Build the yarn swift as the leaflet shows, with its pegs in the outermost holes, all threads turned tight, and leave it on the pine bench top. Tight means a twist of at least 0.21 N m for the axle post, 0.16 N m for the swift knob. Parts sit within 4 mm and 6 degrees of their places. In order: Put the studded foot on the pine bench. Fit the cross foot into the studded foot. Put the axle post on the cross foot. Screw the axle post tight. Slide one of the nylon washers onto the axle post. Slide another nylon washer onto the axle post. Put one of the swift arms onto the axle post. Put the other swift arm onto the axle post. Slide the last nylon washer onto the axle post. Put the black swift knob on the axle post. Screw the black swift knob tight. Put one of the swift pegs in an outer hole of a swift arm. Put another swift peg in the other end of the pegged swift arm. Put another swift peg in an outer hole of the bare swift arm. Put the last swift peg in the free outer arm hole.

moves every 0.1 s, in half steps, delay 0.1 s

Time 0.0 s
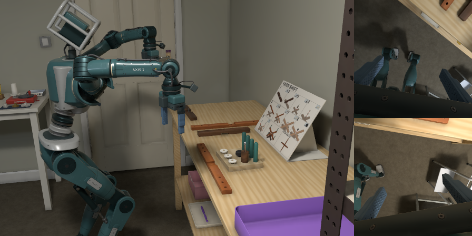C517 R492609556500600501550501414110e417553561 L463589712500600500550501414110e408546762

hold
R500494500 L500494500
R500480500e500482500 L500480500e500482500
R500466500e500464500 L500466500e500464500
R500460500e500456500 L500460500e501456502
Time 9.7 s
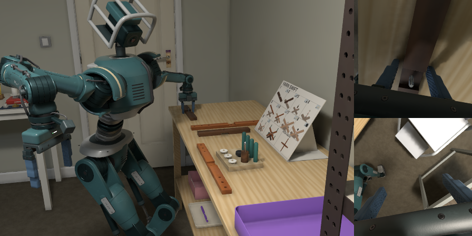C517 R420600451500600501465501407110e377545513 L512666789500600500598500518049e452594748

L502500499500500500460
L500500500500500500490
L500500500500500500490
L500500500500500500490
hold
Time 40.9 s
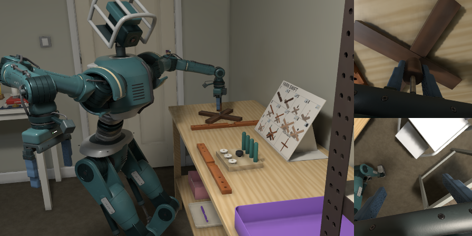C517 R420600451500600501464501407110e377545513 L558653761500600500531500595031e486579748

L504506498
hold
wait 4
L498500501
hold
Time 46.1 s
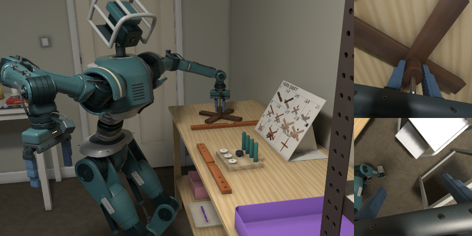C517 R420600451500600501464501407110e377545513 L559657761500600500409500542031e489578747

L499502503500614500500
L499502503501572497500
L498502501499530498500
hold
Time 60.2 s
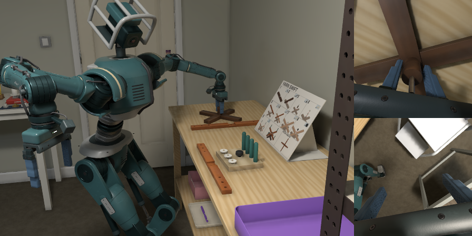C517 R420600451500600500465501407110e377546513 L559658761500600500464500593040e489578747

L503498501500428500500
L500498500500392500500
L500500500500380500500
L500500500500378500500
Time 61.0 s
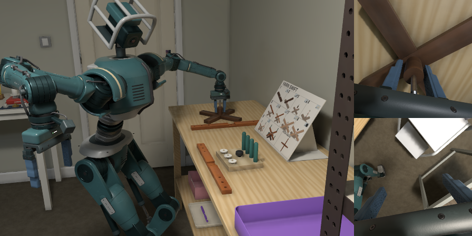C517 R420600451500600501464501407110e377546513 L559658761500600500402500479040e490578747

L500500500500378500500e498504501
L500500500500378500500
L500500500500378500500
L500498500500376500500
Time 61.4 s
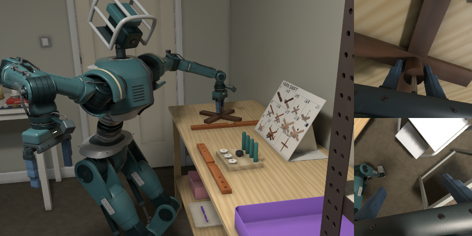C517 R420600451500600500465501407110e377547513 L559658761500600500453500412040e490578747

L498500501497378499500
L500500500497378499500
L500500500500378500500
L499500498500378500500
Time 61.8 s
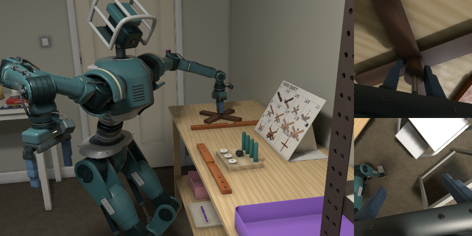C517 R420600451500600500464501407110e377547513 L559658761500600500538500407040e489577747

Re499500498 L499500498498380501500e498506501
L500500500498376501500
L503500501500376500500
L498502501500378500500
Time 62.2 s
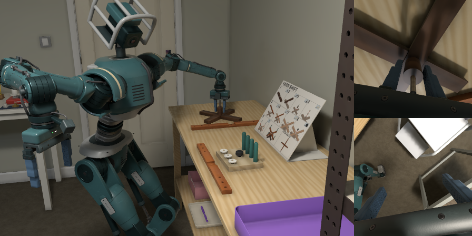C517 R419600451500600501464501407110e377546513 L559658761500600500595500469040e489578747

L500500500499378498500
L500500500500378500500
L500500500500378500500
L500500500498378501500
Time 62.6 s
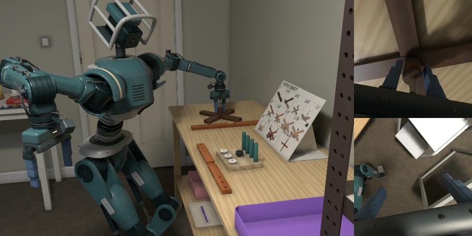C517 R420600451500600500465501407110e377547513 L559658761500600500585500552040e489578747

L500500500499378498500
L500500500500404500460
L500500500500450500500
hold
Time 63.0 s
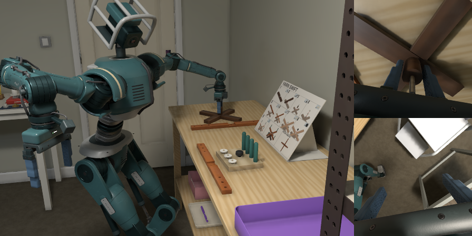C517 R420600451500600500465501407110e377547513 L559658761500600500527500596033e489577747

hold
hold
hold
L500500500500526500500
Re498500501 L500500500500572500500e498508501
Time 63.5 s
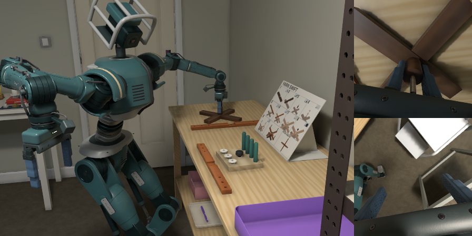C517 R420600451500600501464501407110e377547513 L559658761500600500526500596030e490577747

L500500500500608500500
L500500500500622500500
L500502500502622499500
L500502500502620499500
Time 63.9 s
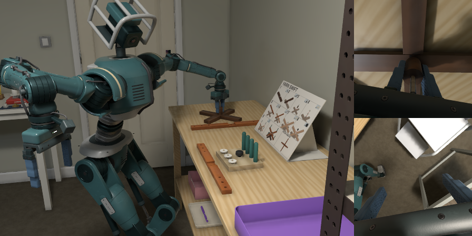C517 R420600451500600500464501407110e377547513 L559658761500600500585500553030e489578747

L500502500500624500500
L500502500500622500500
L500502500502624499500
L500502500502622499500
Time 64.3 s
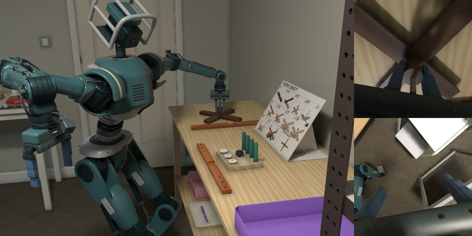C517 R420600451500600501464501407110e377547513 L559658761500600500595500470030e490578747

L500502500500622500500
L498502501500620500500e498504501
Re501496502 L498502501500624500500
L498502501499624498500
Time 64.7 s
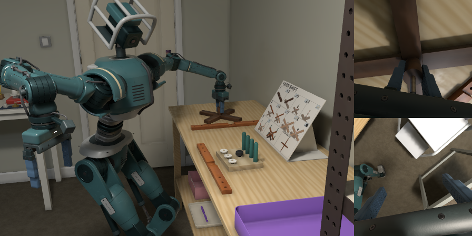C517 R420601451500600501465501407110e377547513 L559658761499600500538500408030e490578747

L500502500501624497500e498502501
L500502500501622497500
L500502500500620500500
L500502500500622500500
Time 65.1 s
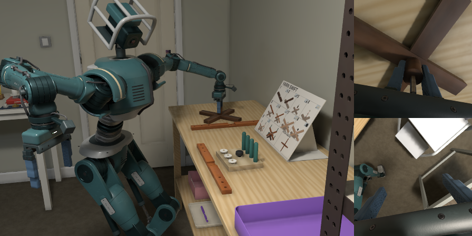C517 R420600451500600501465501407110e377547513 L559658761500600500453500412030e489578747

L500502500502622499500
L501502502502622499500
L501502502502622499500
Re499500498 L501502502502622499500e496506502
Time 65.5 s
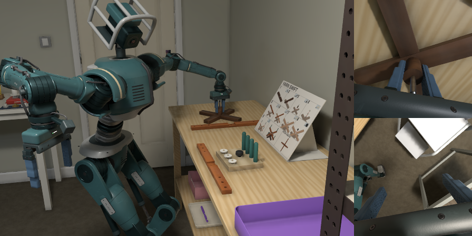C517 R419600451500600501464501407110e377546513 L559658761499600500402499479030e490578747

L501502502501622497500
L503502501501622497500
L502502499500622500500
L502502499500624500500
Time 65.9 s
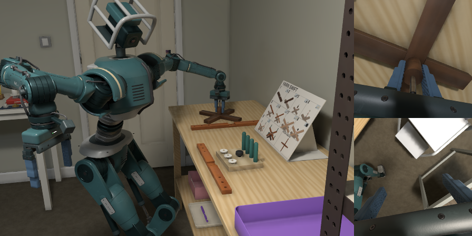C517 R419600451500600501464501407110e377546513 L559658761499600500421499561030e490578747

L502502499501596497500
L502502499499550498500
L502502499500514500500
hold
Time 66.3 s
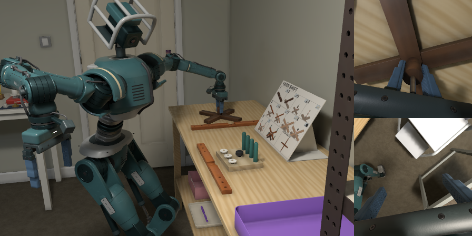C517 R419600451500600501465501407110e377546513 L559658761499600500464500593030e490578747

hold
L502502499500498500510
hold
hold
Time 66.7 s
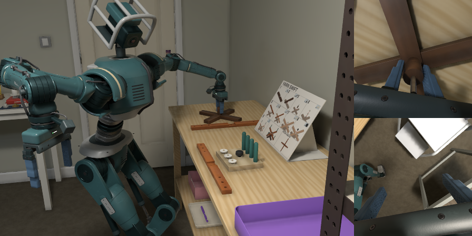C517 R420600451500600501464501407110e377546513 L559658761499600500464500593040e490578747

hold
L500498500500476500500
L500498500500436500500
L500498500500404500500
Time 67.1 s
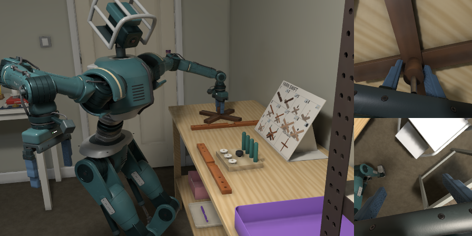C517 R420600451500600501464501407110e377546513 L559658761499600500453500588040e490578747

L500500500500390500500
L500500500500388500500e498504501
L500500500499390498500
L500500500500390500500
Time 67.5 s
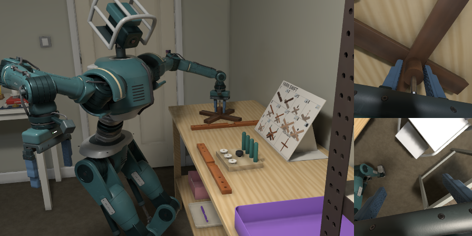C517 R420601451500600500465501407110e377547513 L559658761500600500405500530040e490578747

L500498500500390500500
L500500500500388500500
L498500501498390501500
L500500500498388501500
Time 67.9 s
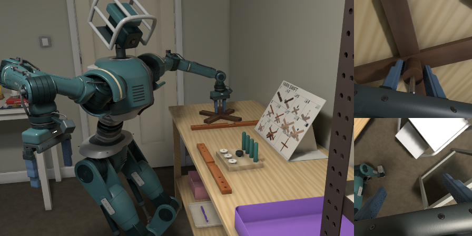C517 R420600451500600501464501407110e377547513 L559658761500600500411500454040e489578747

L502500499500390500500
L500500500500388500500
Re499500498 L500500500500388500500e496506502
Re500494500 L500500500500388500500
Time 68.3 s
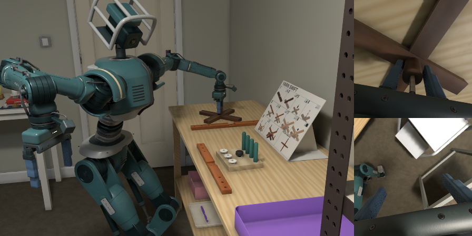C517 R420600451500600500464501407110e377547513 L559658761500600500471500404040e490577747

L502500499499388498500
L498502501498414501460
L500500500500454500500
hold
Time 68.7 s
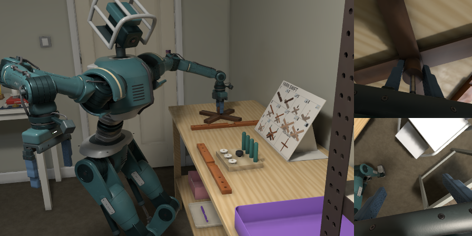C517 R420600451500600501465501407110e377546513 L559658761500600500537500407031e489578747

hold
L500500500500526500500
L500500500500570500500
L500502500500604500500
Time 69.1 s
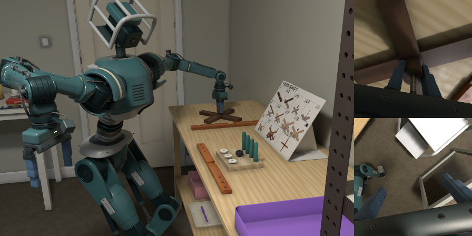C517 R420600451500600501465501407110e377546513 L559658761500600500527500404030e490578747

L500502500500614500500
L500502500500616500500
L500502500500616500500
L500502500500618500500
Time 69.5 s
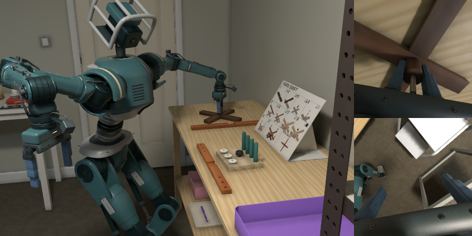C517 R420600451500600501464501407110e377546513 L559658761500600500449500414030e490578747

L500502500500616500500e498504501
L500502500500618500500
L500502500502616499500
L500502500502594499500
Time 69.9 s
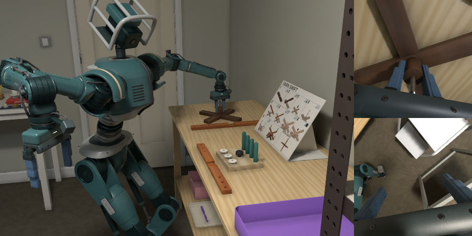C517 R420600451500600501465501407110e377547513 L559658761499600500402499480030e490578747

L501502502500548500500
hold
hold
hold
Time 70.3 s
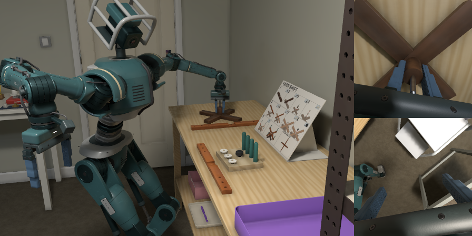C517 R419600451500600501464501407110e377547513 L559658761499600500401499512030e490578747

L500502500499500498510
hold
hold
hold
L500500500500474500500
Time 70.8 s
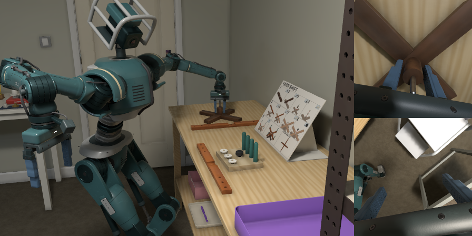C517 R420600451500600500464501407110e377547513 L559659761500600499401500512040e490578747

L500500500500430500500
L500498500500396500500
L500498500500384500500
L500500500500382500500
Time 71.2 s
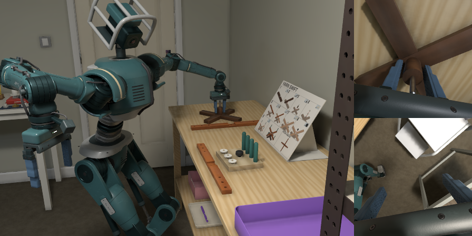C517 R420600451500600500464501407110e377547513 L559659761500600500405500470040e489578747

L500500500498382501500
L502500499498382501500
L500500500498382501500
L500500500500382500500
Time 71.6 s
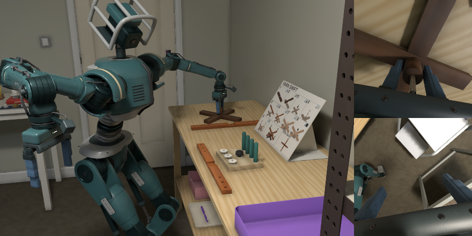C517 R420600451500600500465501407110e377547513 L559658761500600500458500409040e490577747

L500500500500382500500
L500500500500382500500
L500500500500384500500e500504500
L500500500500410500460
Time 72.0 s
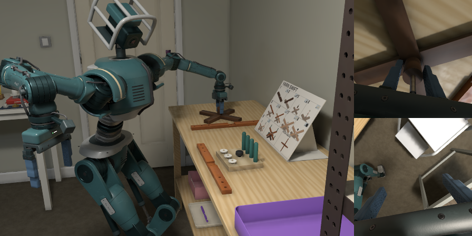C517 R420600451500600501465501407110e377547513 L559658761500600500541500409040e490577747

L500500500500452500500
hold
hold
L500500500
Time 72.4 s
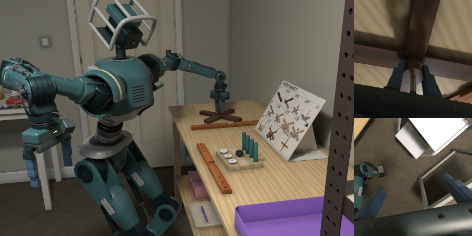C517 R420600451500600501464501407110e377547513 L559658761500600500574500433031e490577747

hold
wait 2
L500502500499508498500
L500504500499524498500
L500508500500536500500
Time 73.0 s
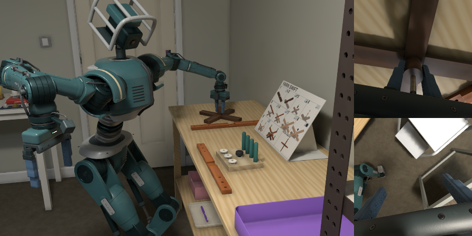C517 R420600451500600501464501407110e377547513 L559658761500600500571500430031e490577747

L500508500500540500500
L500508500500540500500
L500508500500540500500
L500508500500540500500
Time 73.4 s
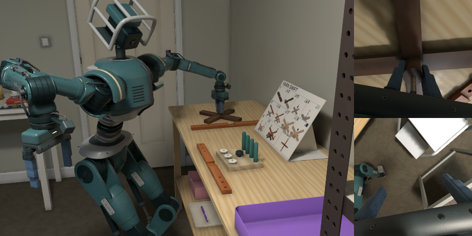C517 R419601451500600501464501407110e377547513 L559658761500600500550500413031e490577747

L500508500500540500500
L500508500500540500500
L500508500500540500500
L500508500500540500500
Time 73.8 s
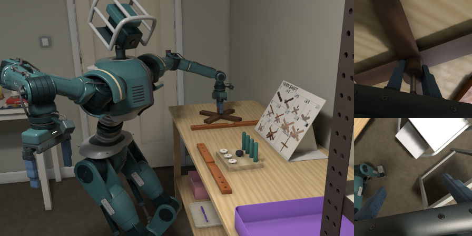C517 R419601451500600501465501407110e377547513 L559658761500600500524500403031e490577747

L500508500500540500500
L500502500500494500500
hold
hold
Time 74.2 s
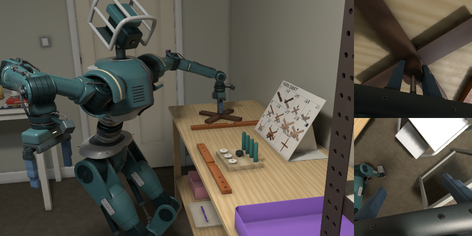C517 R420600451500600501464501407110e377547513 L559659761500600500516500401031e490577747

hold
hold
L501502502500500500504
L501504502500508500500
L501508502500516500500
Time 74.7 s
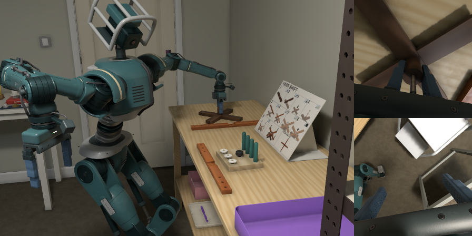C517 R419600451500600501464501407110e377547513 L559659761500600500516500401031e490577747

L500508500500520500500
L500510500500522500500
L500510500500524500500
L499510498501524502500
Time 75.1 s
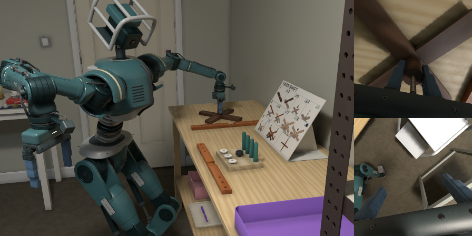C517 R419601451500600501464501407110e377547513 L559659761501600500503500400031e490577747

hold
hold
hold
L500508500498508501500
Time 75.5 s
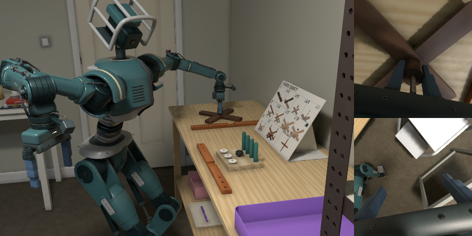C517 R419601451500600501465501407110e377547513 L559659761500600500496500400031e490577747

L500510500498514501500
L499510498500518500500
L499510498500520500500
L499510498501520502500
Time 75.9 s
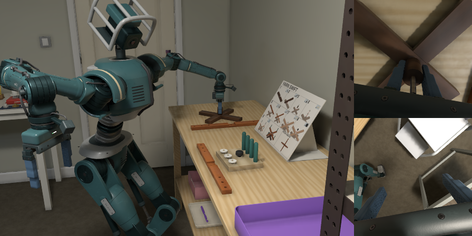C517 R419601451500600501464501407110e377547513 L559659761501600500487500401031e490577747

L500510500501518502500
L500510500500514500500
L500508500500508500500
hold
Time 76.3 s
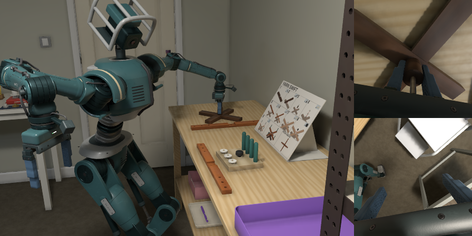C517 R419601451500600501465501407110e377547513 L559659761501600500477500403031e490577747

hold
L499510498501506502500
L499510498501512502500
L500510500501518502500
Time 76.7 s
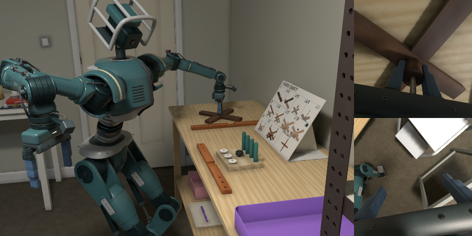C517 R419601451500600501465501407110e377547513 L559659761500600500475500403031e490577747

L500510500500520500500
L500510500500518500500
hold
hold
